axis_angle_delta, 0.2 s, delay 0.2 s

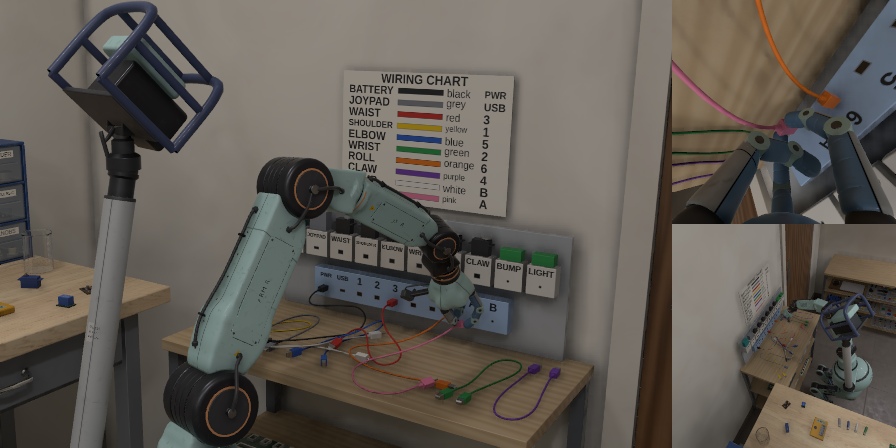R 592 -170 72, 53 -2 -85, 84 -4 53, 21, tips 0 28 102, 13 2 142, -13 3 142. Base. Camera -942 -800 652, 83 51 -22, 53 -85 1

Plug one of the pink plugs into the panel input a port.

position: 0.2 0.0 -0.1; rotation: -0.30 -0.96 0.00 0.5; gripper: 0.6; thumb: 0.0 0.0 0.0; index: -1.8 -0.2 -1.0; middle: 1.8 -0.2 -1.0
base: 0.0 0.0 0.0
